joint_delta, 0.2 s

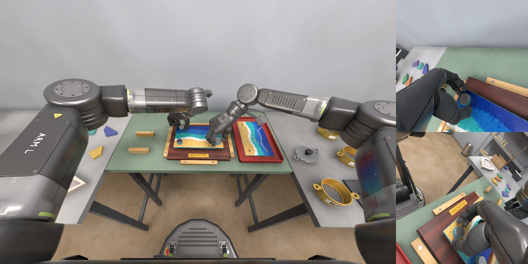R joints 92 37 -99 89 125 -64 -70, 446 -89 68, 0 0 -100, -36 93 0, 32, tips 15 23 125, 23 70 126, 7 70 125, -10 40 66, -21 39 60. L joints 96 13 -105 85 65 -98 126, 535 79 68, 0 0 -100, -60 -80 0, 31, tips 15 -24 124, 24 -70 125, 6 -70 125, -10 -40 66, -21 -39 60. Torso joints 297. Base. Head 0 46. Camera 92 -1 525, 66 0 -75, 0 -100 0

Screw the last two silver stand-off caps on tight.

R500500500500500500500499t500501500i500498500m500500500r500500500l500500500 L500500500498500501499499t500499500i500501500m500500500r500500500l501500499 B500500500
